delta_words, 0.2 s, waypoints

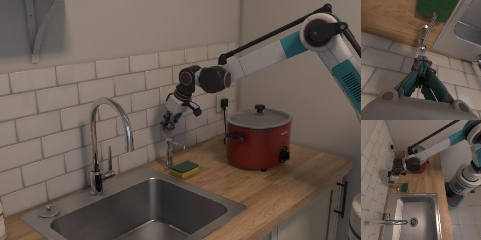R -60 485 1515, -39 87 30, -62 0 -78, 0. Camera 652, 0 29 96, 100 1 0

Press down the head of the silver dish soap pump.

R right 1 down 7 away 3
